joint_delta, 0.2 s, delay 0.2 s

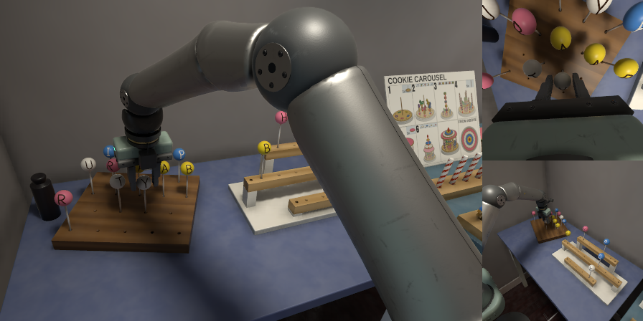R joints -18 42 5 75 -3 53 16, 654 232 115, 15 6 -99, 12 -99 -5, 39. Torso joints 531. Base. Camera 45 266 543, 78 -35 -52, -37 -93 6

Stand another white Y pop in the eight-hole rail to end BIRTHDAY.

R500501500499500501500494
